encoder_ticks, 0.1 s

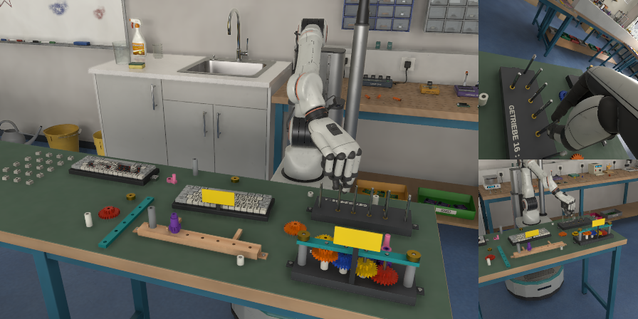R joints -8 -15 124 24 54 -78, 480 178 956, 3 6 -100, 64 77 6, 0, tips 21 52 177, 23 80 178, 9 64 90, -15 61 79, -32 60 72. Torso joints 361. Base. Camera 1560 249 1513, -86 -30 -41, -32 95 0
1960,1874,3461,2324,2659,1163,0,21,52,177,23,80,178,9,64,90,-15,61,79,-32,60,72,361,0,0,2048

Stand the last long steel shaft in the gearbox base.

1960,1874,3461,2325,2659,1163,5,22,46,177,22,86,178,9,62,94,-15,59,84,-31,57,75,361,0,0,2048
